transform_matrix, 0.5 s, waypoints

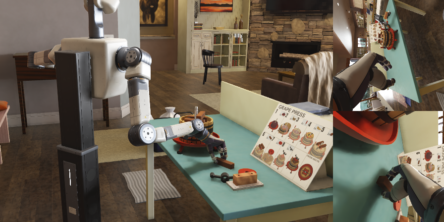R 345 -529 25, -14 -48 -87, 96 -28 0, 41, tips 15 19 124, 24 75 126, 6 75 125, -10 40 66, -22 39 60. L 473 243 281, 60 -18 -78, 26 96 -2, 32, tips 15 -23 125, 23 -70 125, 7 -71 126, -10 -40 66, -22 -39 60. Base. Camera -1220 -1177 714, 82 51 -25, 53 -85 0
right matrix: 0.245 0.959 -0.142 0.345 0.831 -0.284 -0.479 -0.529 -0.500 -0.001 -0.866 0.025; gripper: 0.041; thumb: 0.015 0.019 0.124; index: 0.024 0.075 0.126; middle: 0.006 0.075 0.125; ring: -0.010 0.040 0.066; little: -0.022 0.039 0.060
left matrix: -0.752 0.265 0.604 0.473 0.194 0.964 -0.181 0.243 -0.630 -0.019 -0.776 0.281; gripper: 0.032; thumb: 0.015 -0.023 0.125; index: 0.023 -0.070 0.125; middle: 0.007 -0.071 0.126; ring: -0.010 -0.040 0.066; little: -0.022 -0.039 0.060
base: 0.000 0.000 0.000

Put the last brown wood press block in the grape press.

right matrix: 0.245 0.959 -0.141 0.346 0.831 -0.283 -0.479 -0.529 -0.500 0.000 -0.866 0.024; gripper: 0.030; thumb: 0.015 0.025 0.124; index: 0.024 0.070 0.126; middle: 0.006 0.071 0.125; little: -0.021 0.039 0.059
left thumb: 0.014 -0.023 0.125; index: 0.024 -0.070 0.125; middle: 0.007 -0.070 0.126; little: -0.021 -0.039 0.060
